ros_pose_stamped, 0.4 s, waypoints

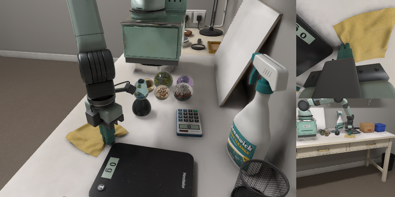R 541 -31 13, 0 0 -100, -45 -89 0, 2. Camera 933 180 425, -82 -19 -54, -22 98 -2
pose: {position: {x: 0.5408, y: -0.0311, z: 0.0132}, orientation: {x: 0.973, y: -0.232, z: 0.000, w: 0.000}}
gripper: {position: 0.0022}

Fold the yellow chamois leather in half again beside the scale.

pose: {position: {x: 0.5393, y: -0.0338, z: 0.0222}, orientation: {x: 0.971, y: -0.237, z: 0.007, w: -0.018}}
gripper: {position: 0.0000}
